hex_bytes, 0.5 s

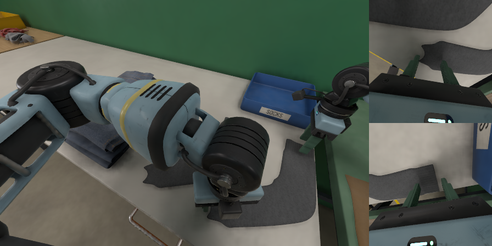R 375 375 286, -4 100 -7, 53 8 84, 53. L 79 371 109, 7 100 0, 100 -7 3, 53. Base. Head 10 45. Camera 1224, 0 71 71, 100 0 0

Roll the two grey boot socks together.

8008138D68008008007D27FD7CD8E18008008007D1800800800800800
